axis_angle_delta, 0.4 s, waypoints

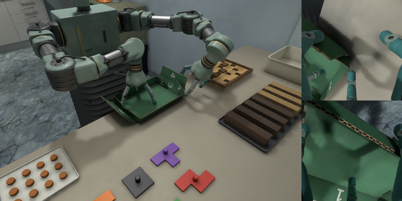R 402 42 832, 5 -2 -100, -9 100 -2, 142, tips 0 -83 146, 71 41 147, -72 42 146. L 513 267 881, -45 -4 -89, 38 90 -23, 104, tips 0 60 147, 52 -30 147, -52 -30 147. Base. Camera 1007 -314 1364, -64 46 -61, 59 81 -1

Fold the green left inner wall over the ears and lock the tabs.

right position: -0.3 0.0 -1.5; rotation: 0.46 0.89 0.01 2.8; gripper: 13.4; thumb: 0.0 1.0 0.4; index: -0.2 -0.1 0.1; middle: 1.0 0.0 0.3
left position: -2.3 -4.1 0.5; rotation: 0.75 0.65 -0.11 5.7; gripper: 10.4; thumb: 0.0 0.0 0.0; index: 0.0 0.0 0.0; middle: 0.0 0.0 0.0
base: 0.0 0.0 0.0
